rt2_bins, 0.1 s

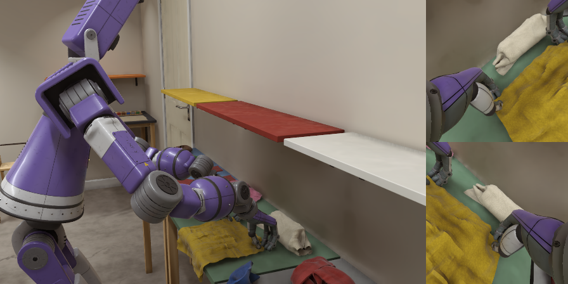R 524 -213 14, 1 0 -100, 97 22 1, 4, tips 16 41 121, 21 59 124, 4 60 124, -12 58 122. L 518 11 14, 1 0 -100, -99 14 -1, 9, tips 16 -39 122, 21 -64 125, 4 -63 124, -13 -60 122. Base. Camera 18 -1287 605, 31 93 -22, 95 -32 -2

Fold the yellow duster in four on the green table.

0 128 128 128 129 127 128 247 128 128 128 128 128 128 128 127 128 128 128 128 128 128 128 128 128 128 240 127 127 128 128 128 128 128 128 128 128 129 128 128 128 128
